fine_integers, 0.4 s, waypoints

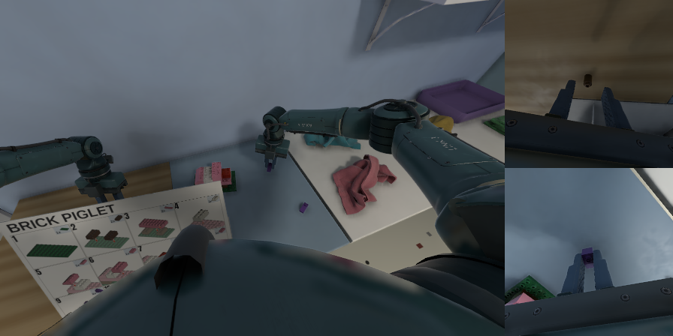R 552 -212 810, 1 0 -100, -52 -85 -1, 14. L 502 324 816, -33 6 -94, -23 -97 2, 40. Base. Head -15 50. Camera 104 -20 1365, 62 -17 -77, -26 -97 0
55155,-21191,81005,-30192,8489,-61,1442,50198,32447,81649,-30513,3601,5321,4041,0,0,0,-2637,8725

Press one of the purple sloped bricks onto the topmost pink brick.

54752,-16617,83835,-31322,1497,-51,29,50198,32446,81664,-30513,3601,5317,4041,13,6,2,-2614,8702
